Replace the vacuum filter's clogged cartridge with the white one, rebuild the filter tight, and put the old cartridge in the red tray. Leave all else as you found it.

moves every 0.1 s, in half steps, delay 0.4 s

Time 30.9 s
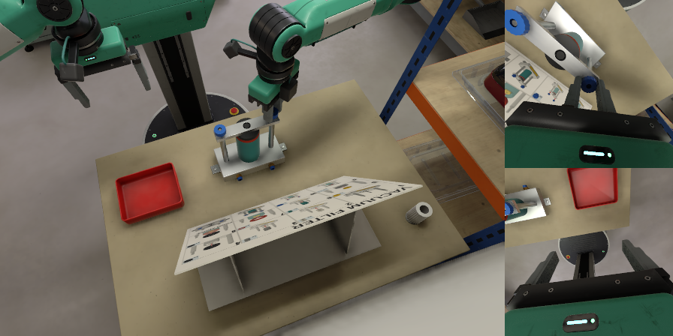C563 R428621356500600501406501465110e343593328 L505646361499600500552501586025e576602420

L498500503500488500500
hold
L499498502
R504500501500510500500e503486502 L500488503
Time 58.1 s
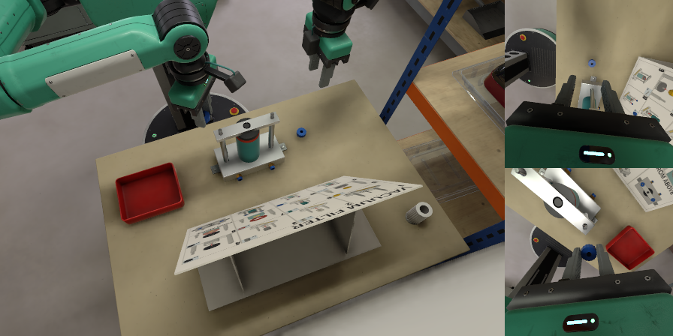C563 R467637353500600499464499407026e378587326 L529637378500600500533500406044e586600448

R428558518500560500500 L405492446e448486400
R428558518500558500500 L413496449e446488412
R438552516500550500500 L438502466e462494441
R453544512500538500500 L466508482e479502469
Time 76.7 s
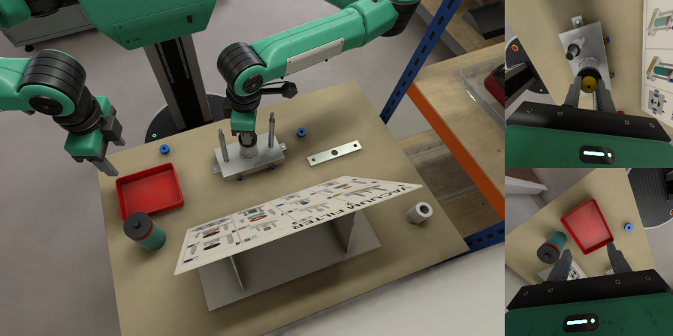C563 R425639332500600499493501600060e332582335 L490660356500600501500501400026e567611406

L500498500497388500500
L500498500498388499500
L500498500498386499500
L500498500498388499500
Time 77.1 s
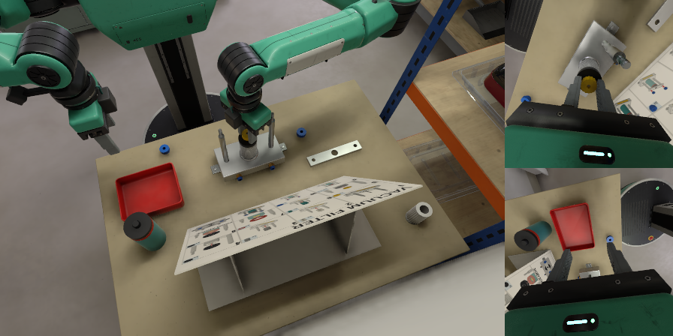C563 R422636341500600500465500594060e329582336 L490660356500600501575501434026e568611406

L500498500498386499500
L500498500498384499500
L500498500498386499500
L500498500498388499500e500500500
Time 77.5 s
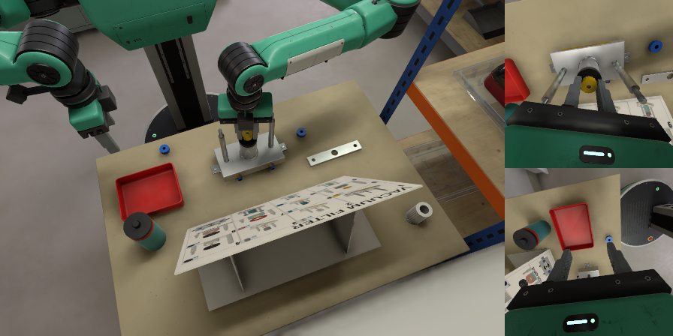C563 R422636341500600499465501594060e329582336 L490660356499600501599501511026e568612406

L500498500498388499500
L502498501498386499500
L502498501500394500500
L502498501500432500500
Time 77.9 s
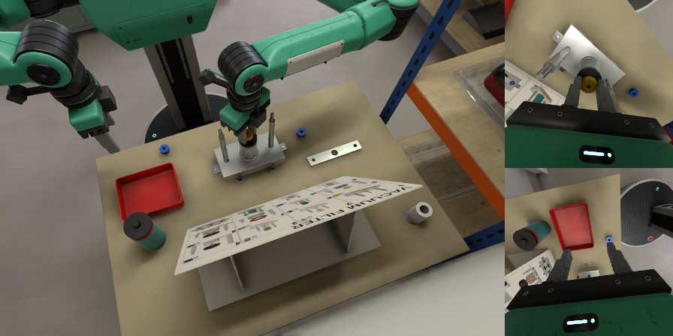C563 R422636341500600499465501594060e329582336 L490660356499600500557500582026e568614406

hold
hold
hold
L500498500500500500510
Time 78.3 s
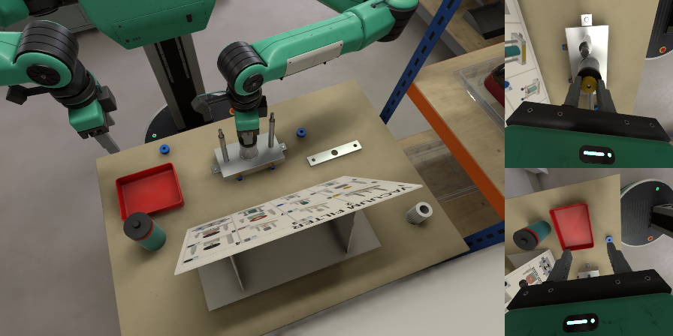C563 R422636341500600499465501594060e329581336 L490660356500600500483500599026e567614406

hold
hold
L500498503
L500498503498528499500
L500498503498574499500e500490497
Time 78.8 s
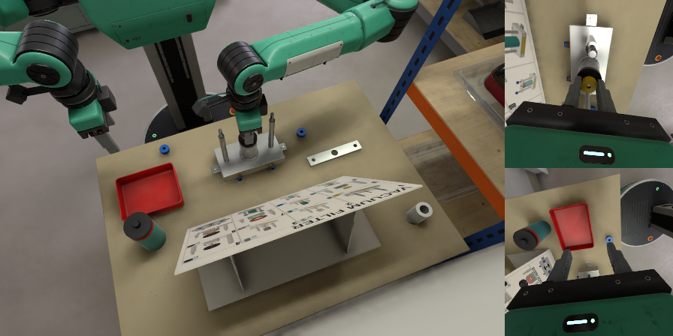C563 R422636341500600499465501594060e329581336 L490660355500600500478500598030e567615406

Re503504500 L500498503500606500500
L500498503501616498500
L499498502500620500500
L498502503500620500500
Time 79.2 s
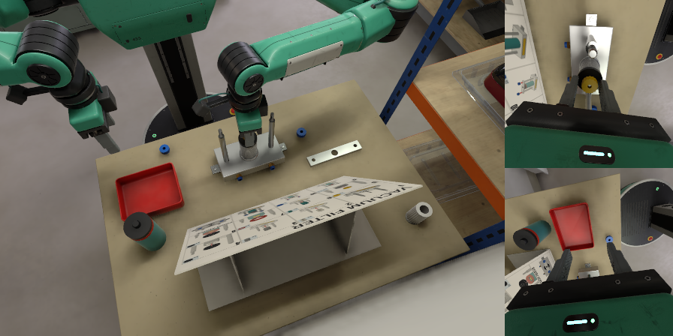C563 R422636341500600499465501594060e329581336 L490660355500600500486500599036e567615406

L499498502500620500500
L500498503500620497500
L500498503498620499500
L499498502500620500500
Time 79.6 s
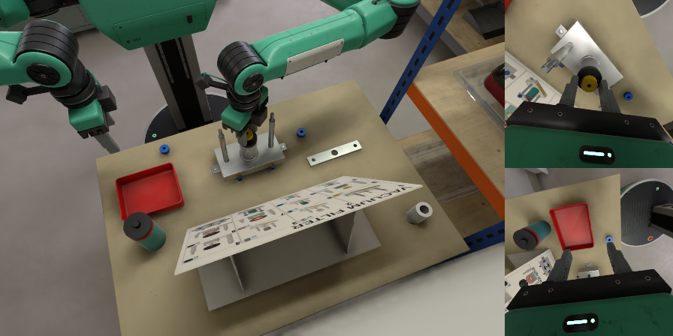C563 R422636341500600499465501594060e329582336 L490660355500600500564500577036e568613406

L502498501501618498500e500494500
L502498501501618498500
L499500502500618500500
L498500503500618500500
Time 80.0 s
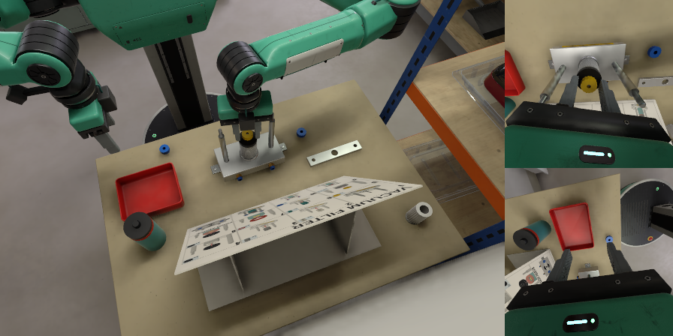C563 R422636341500600499465501594060e329582336 L490660355500600499600500499036e568612406

L500498503500620500500
L500498503500620500500
L499498502500620500500
L499498502501620498500e501490496
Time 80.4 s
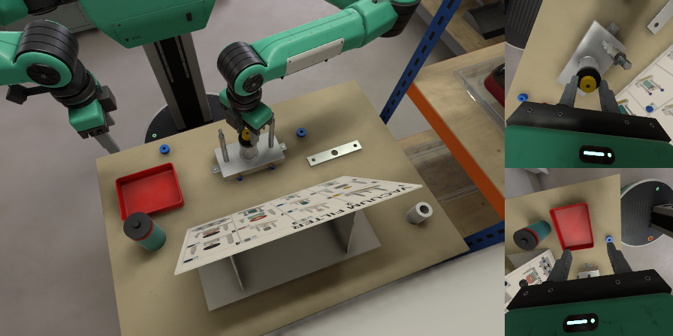C563 R422636341500600499465501594060e329581336 L490660355500600500563500422036e567611406

L499498502501620498500
L499496502500620500500
L500496503500620500500
L500500503500620500500
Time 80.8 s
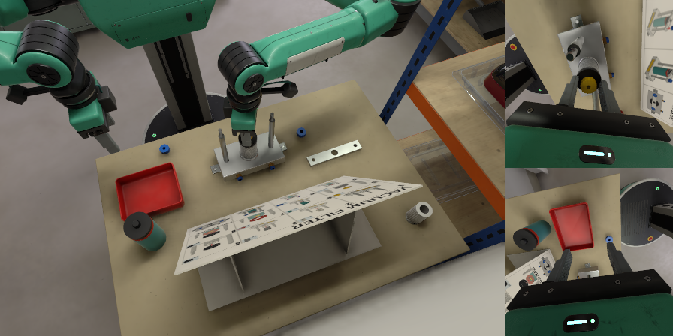C563 R422636341500600499465501594060e329581336 L490660355500600500479500402036e568611407

L500500503500592500464e497492498
L499500502500546500500
hold
hold
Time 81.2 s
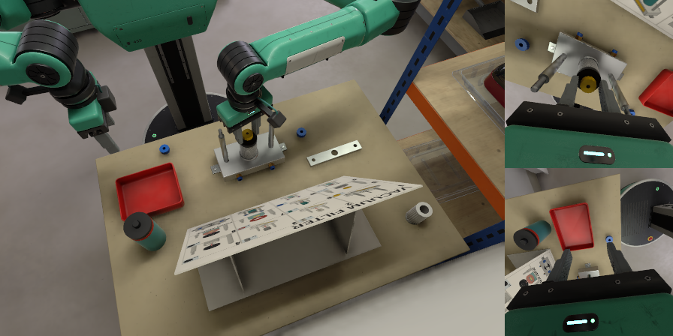C563 R422636341500600499465501594060e329582336 L490660355500600500411500455036e568610406

L500498503500474500500
L500498503500428500500
L500498503500392500500
L499498502500380500500
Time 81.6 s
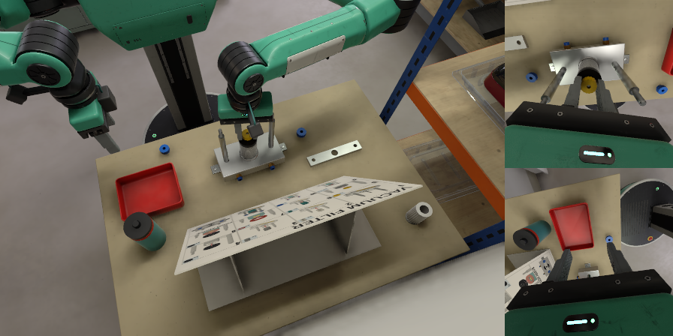C563 R422636341500600499465501594060e329582336 L490660355500600500400500495025e568609406

L499498502500382500500
L499498502499380502500
L499498502499380502500
L499498502499380502500
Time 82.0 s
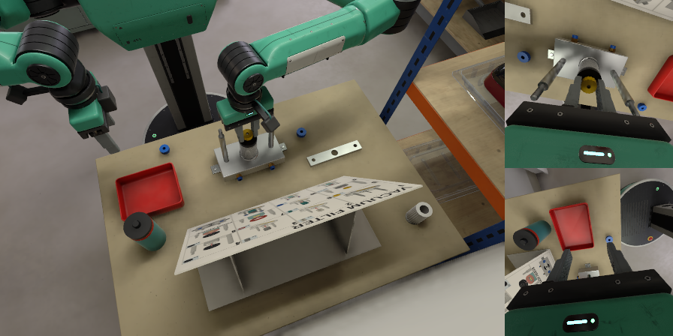C563 R422636341500600499465501594060e329582336 L490660355500600500413500451025e568609406

L500498500499382502500
L500498500499382502500e498498499
L500498500497380500500
R499498502 L500498500497380500500
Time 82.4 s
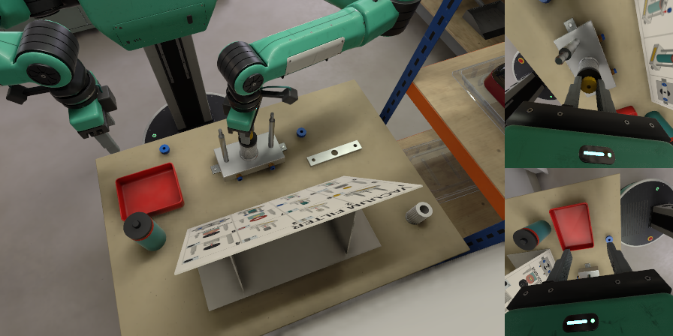C563 R422636341500600499465501594060e329582336 L490660356500600500483500401025e568611406

L500498500497380500500
L500498500497378500500
L500498500497380500500
L500498500497382500500
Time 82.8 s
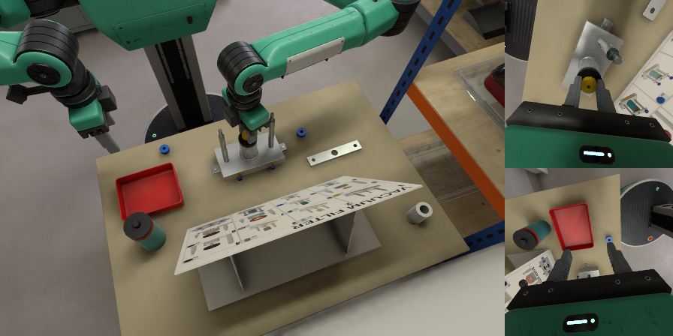C563 R422636341500600499465501594060e329582336 L490660356500600500565500424025e568611406

L501498498499380502500
L501498498499380502500e498498499
L501498498497378500500
L501498498497380500500
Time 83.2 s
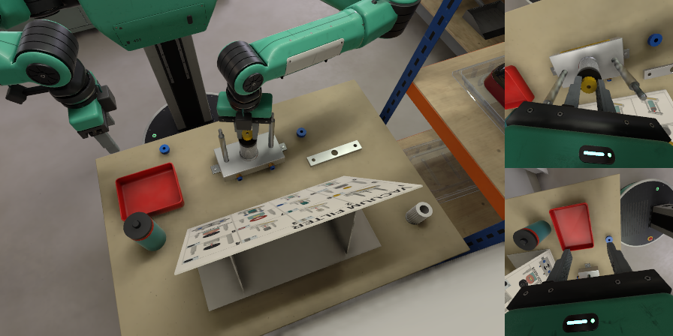C563 R422636341500600499465501594060e329582336 L490660356500600500600500502025e568612406

L503498500497380500500
L503498500497380500500
L502498501497406500500
L502498501498454499500
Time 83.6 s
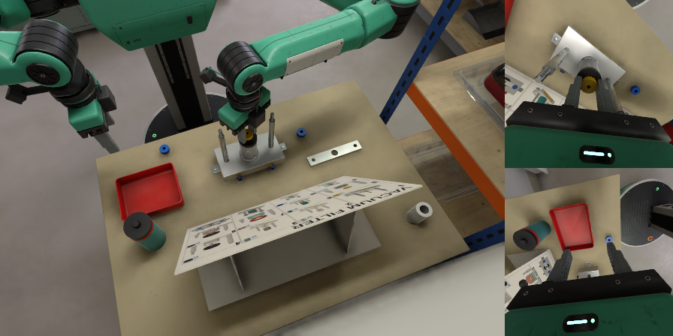C563 R422636341500600499465501594060e329582336 L490660356500600500561500579025e567612406

hold
hold
L502498501498500499511
hold
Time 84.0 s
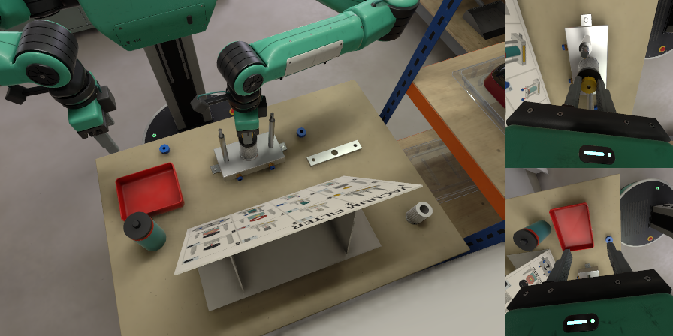C563 R422636341500600499465501594060e329582336 L490660356500600500484500599025e567614406

hold
hold
L499498502500508500500
L499498502500550500500
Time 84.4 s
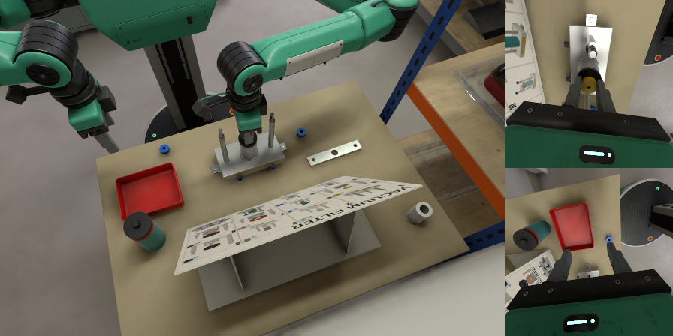C563 R422636341500600499465501594060e329582336 L490660355500600500478500598034e567614406

L500500503500594500500
L500500503500614500500e500490500
L500498503500620500500
L500496500498620499500
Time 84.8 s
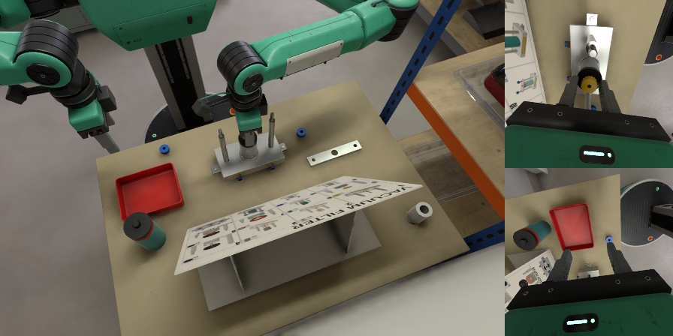C563 R422636341500600499465501594060e329582336 L490660355500600500480500598036e567614406

L499500502498618499500
L499498502500620500500
L500498503501622498500
L500498503501620498500
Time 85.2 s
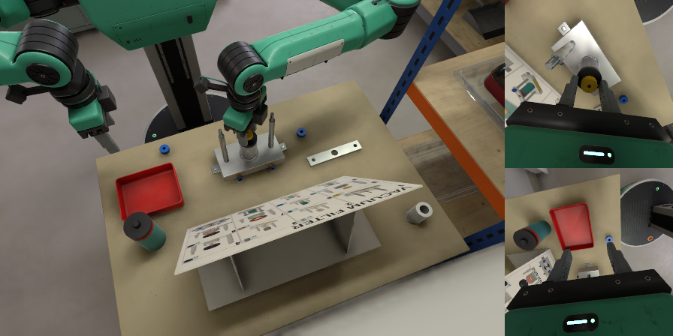C563 R422636341500600499465501594060e329582336 L490660355500600500555500583036e568612406

L499500502500620500500e500494500
L499498502500620500500
L500498503500620500500
L500498503500620500500
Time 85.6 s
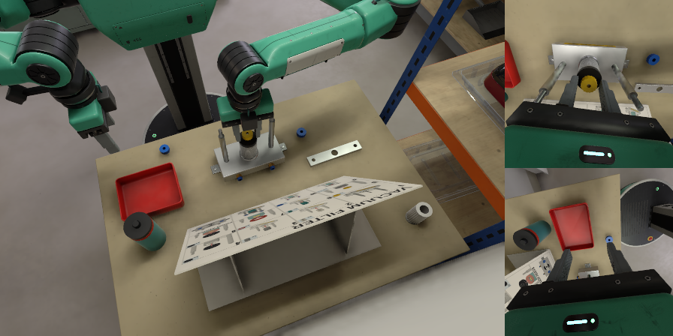C563 R422636341500600499465501594060e329582336 L490660355500600500599500510036e568612406

L502498501500618500500
L499498502500618500500
L499498502500618500500e498496499
L499498502500618500500
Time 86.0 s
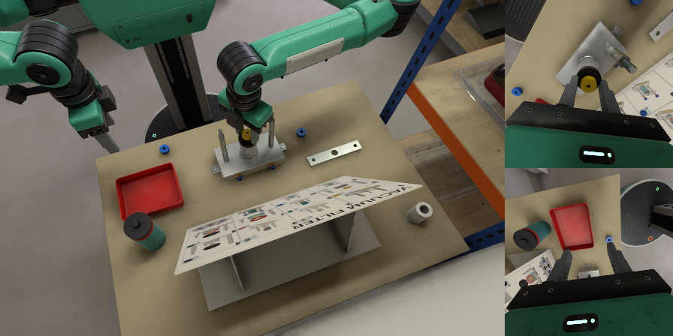C563 R422636341500600499465501594060e329581336 L490660355500600500570500429036e568611406

L500500503498620499500
L500500503500620497500
L499498502501620498500
L499498502501620498500
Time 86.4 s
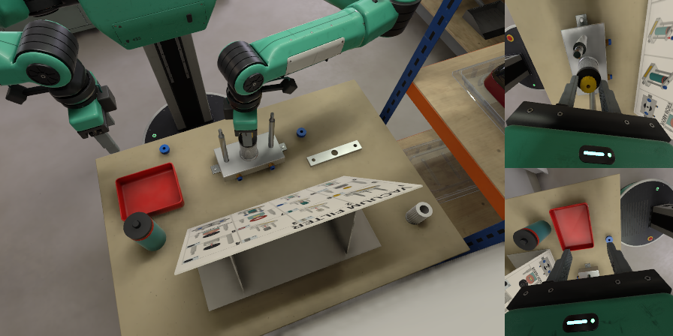C563 R422636341500600499465501594060e329581336 L490660355500600500490500400036e568611406

L499498502500612500464
L500498503500570500500
L500498503500526500500
hold
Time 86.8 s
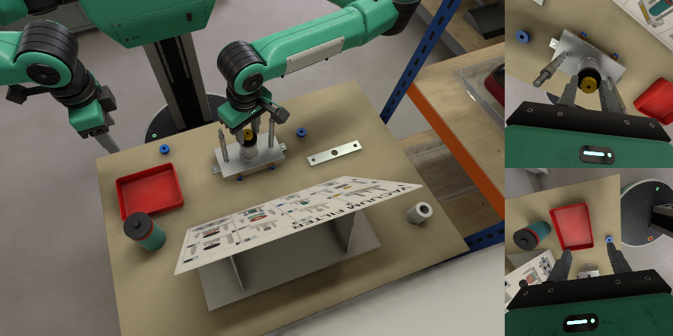C563 R422636341500600499465501594060e329581336 L490660355500600500417500445036e568610406

L500498503500492500500
L500498503500450500500e500496497
L500498503500406500500
L500498503500384500500
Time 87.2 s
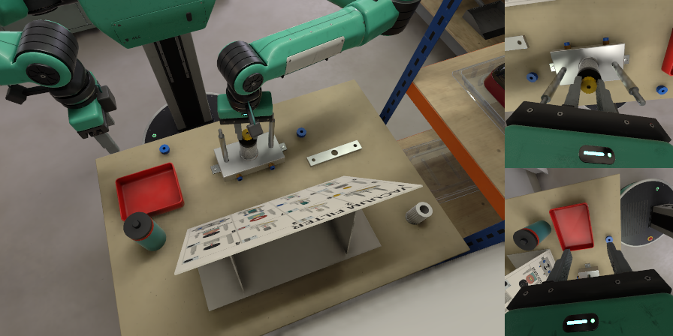C563 R422636341500600499465501594060e329581336 L490660355500600500400500496025e568610406

L499498502499380502500
L499498502499380502500
L499498502499380502500
L499498502499380502500e498498499
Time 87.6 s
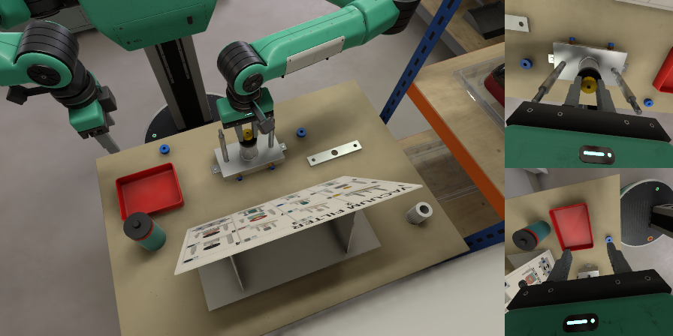C563 R422636341500600500465500594060e329582336 L490660355500600500408500461025e568610406

L499498502499382502500
L499498502497382500500
L500498500497380500500
L498498499497380500500
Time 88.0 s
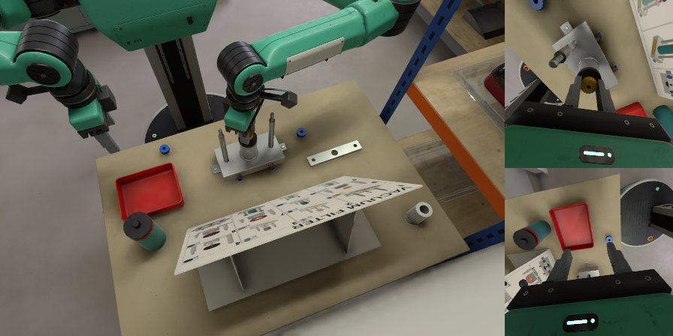C563 R422636341500600499465501594060e329582336 L490660355500600500472500404025e568611406

L498498499497380500500
L498498499497380500500
L500498500497382500500
L501498498497380500500
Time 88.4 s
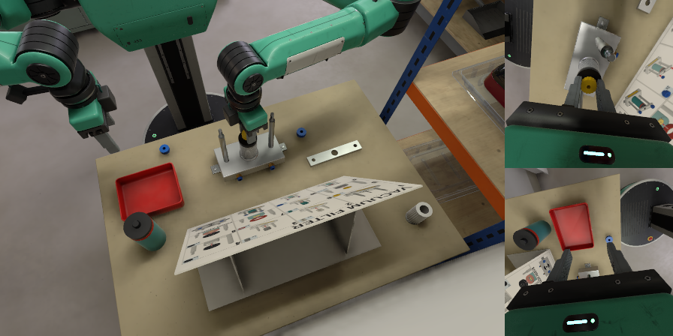C563 R422636341500600499465501594060e329582336 L490660356500600501557500418025e568611406

L501498498497380500500
L501498498497380500500e499498502
L501498498497380500500
L501498498498380499500
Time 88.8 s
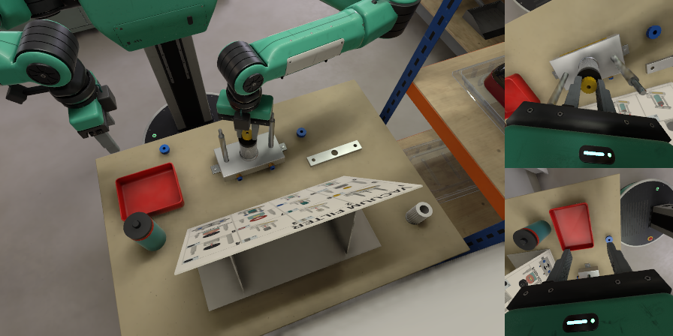C563 R422636341500600499465501594060e329582336 L490660356500600501600500492025e567612406

L501498498498380499500
L503498500498380499500
L503498500498390499500e501498498
L503498500498430499500
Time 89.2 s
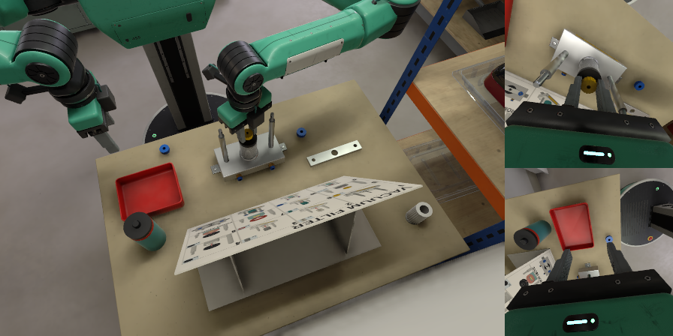C563 R422636341500600499465501594060e329581336 L490660356500600501569500572025e567612406

L502498501498474499500
hold
hold
L502498501498500499511
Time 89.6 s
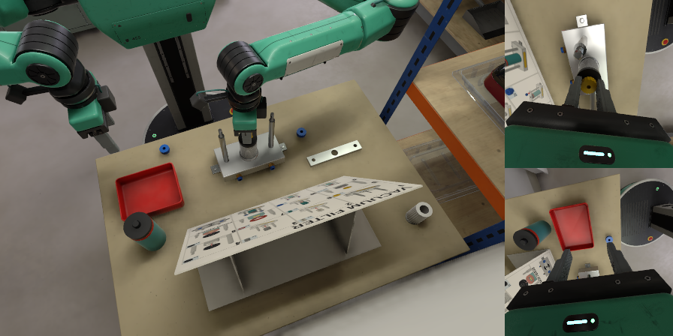C563 R422636341500600499466501594060e329582336 L489660356500600501490499600025e567613406

hold
hold
hold
L500498503498508499500
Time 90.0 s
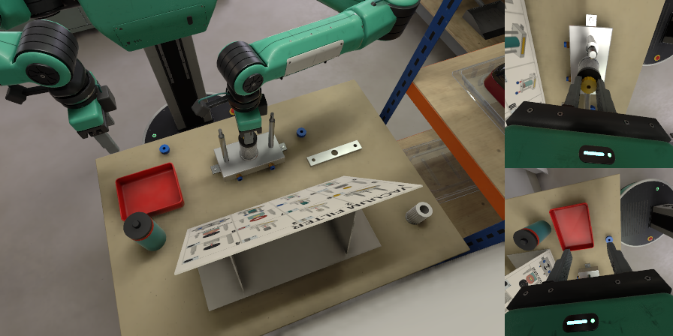C563 R422636341500600499465501594060e329582336 L490660356500600501479499598025e567613406

L500498503500550500500
L500498500500594500500
L500500500500614500500
L499500502500620500500
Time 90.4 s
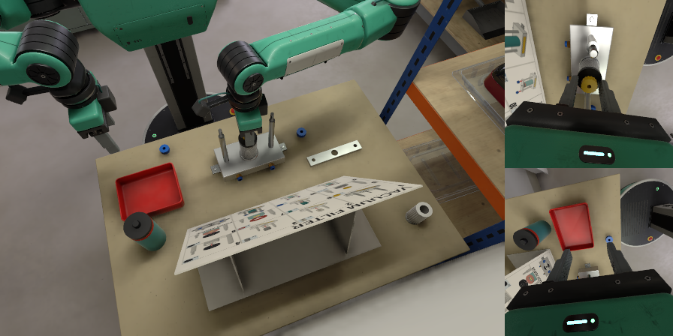C563 R422636341500600499465501594060e329582336 L490660355500600500478500598036e567613406

L500498503500618500500
L500498503498620499500e498490499
L500498503498620499500
L499498502500620500500
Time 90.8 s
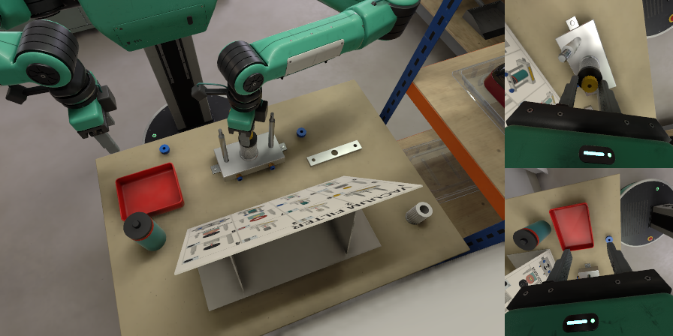C563 R422636341500600499465501594060e329582336 L490660355500600500535500594036e567613406

L499500502501620498500
L499498502501620498500
L500498503500618500500
L500498503500618500500e500490500
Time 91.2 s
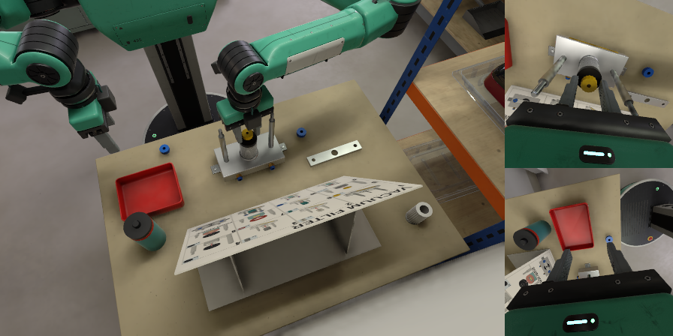C563 R422636341500600499465501594060e329582336 L490660355500600499595500532036e568612406

L500498503500620500500
L499498502500620500500
L499498502500620500500
L499498502500620500500
